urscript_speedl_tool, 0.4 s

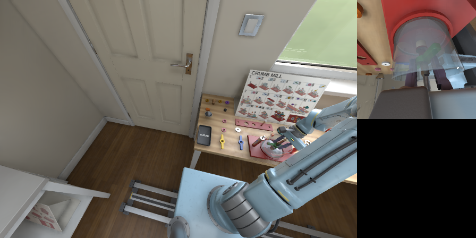R 529 589 282, -43 89 -11, 26 0 -97, 27. Base. Camera 660, 0 80 60, 100 0 0

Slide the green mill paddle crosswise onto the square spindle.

speedl(in_tool([0.012, 0.000, 0.026, 0.00, 0.00, 0.00]), a=5)
rq_move(255)
set_base([0.000, 0.000, 0.000])
